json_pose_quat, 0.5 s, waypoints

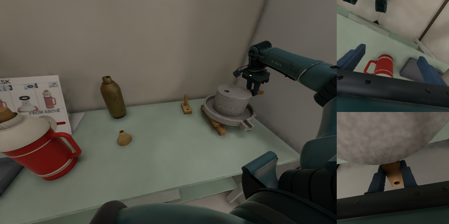R 418 -667 974, -7 -31 -95, 97 -22 0, 31. L 260 272 1126, 0 1 -100, 0 100 1, 110. Base. Head -24 38. Camera 108 -36 1259, 72 -32 -62, -41 -91 0
{"right": {"position": [0.418, -0.667, 0.974], "rotation": [0.100, 0.772, 0.615, -0.127], "gripper": 0.031}, "left": {"position": [0.260, 0.272, 1.126], "rotation": [0.002, 0.000, 1.000, 0.003], "gripper": 0.110}, "base": [0.000, 0.000, 0.000], "head": [-0.424, 0.663]}

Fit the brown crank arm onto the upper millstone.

{"right": {"position": [0.421, -0.653, 0.974], "rotation": [0.099, 0.771, 0.616, -0.127], "gripper": 0.000}, "left": {"rotation": [0.000, -0.001, 1.000, -0.001]}, "base": [-0.001, 0.000, 0.000]}
